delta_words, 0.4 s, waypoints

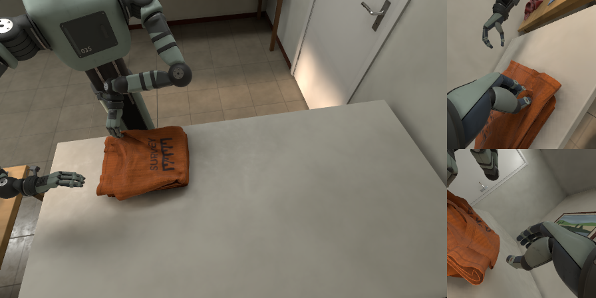R -520 771 358, 70 70 11, 70 -71 11, 35, tips 13 16 104, 18 63 105, 3 63 105, -11 64 102. L -472 844 621, 2 99 -12, 10 12 99, 1, tips 14 -35 103, 18 -50 106, 3 -49 105, -10 -46 102. Base. Camera 1701, -1 84 54, 100 2 0

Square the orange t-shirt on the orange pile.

R right 0 open 1t500500500i500500500m500500500r500500500 L away 4 tipaway 0 open 13t497510501i500497499m500495500r500493500 B500500500
